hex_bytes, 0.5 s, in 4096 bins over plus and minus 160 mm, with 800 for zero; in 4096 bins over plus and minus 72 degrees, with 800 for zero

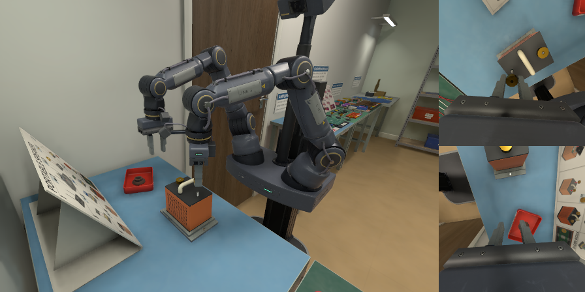R -209 323 682, 0 100 0, -75 0 -66, 34. L -43 324 502, 0 100 0, -10 0 99, 25. Base. Camera 499, 2 40 92, 100 -6 0

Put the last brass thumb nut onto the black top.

800800800800800800B17812803930800800800D33800800800
